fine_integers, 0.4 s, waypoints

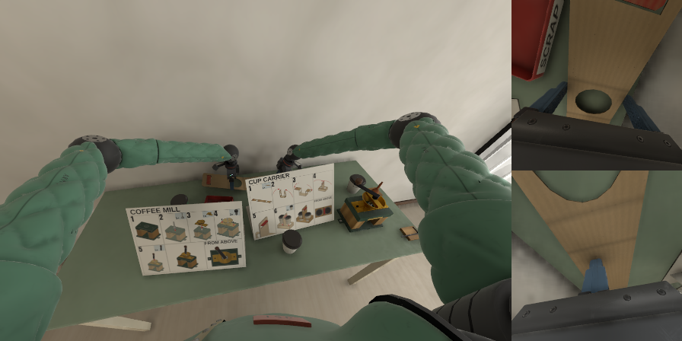R 851 -247 17, 0 44 -90, -100 0 0, 0. L 837 30 45, 0 7 -100, 100 1 0, 103. Base. Camera 148 -14 797, 70 -10 -70, -14 -99 0
85129,-24721,1694,-19705,19712,4558,0,83701,3021,4516,-21754,-21955,-790,10258,0,0,0

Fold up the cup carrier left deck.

85098,-24622,1373,-19690,19684,4593,80,83720,1362,6404,-20244,-20237,-3643,9200,2,3,-2
